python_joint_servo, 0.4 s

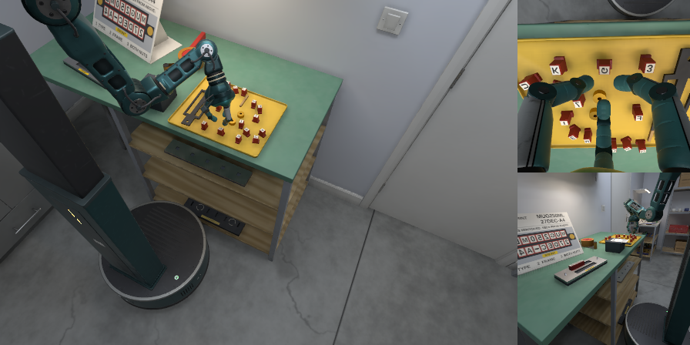R joints 32 9 105 -42 -107 -107, 337 -240 983, 0 0 -100, 51 86 0, 29, tips 0 -23 153, 20 11 152, -20 11 152. Torso joints 836. Base. Camera -354 -683 1836, 52 21 -82, 44 -90 5
arm.servo_j([0.550, 0.162, 1.829, -0.740, -1.874, -1.862])
arm.gripper.move(0.029)
arm.move_thumb(0.000, -0.023, 0.153)
arm.move_index(0.020, 0.011, 0.152)
arm.move_middle(-0.020, 0.011, 0.152)
torso.move(0.836)
base.move(0.000, 0.000, 0.000)

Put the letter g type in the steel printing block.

arm.servo_j([0.550, 0.130, 1.719, -0.716, -1.770, -1.767])
arm.move_index(0.019, 0.011, 0.152)
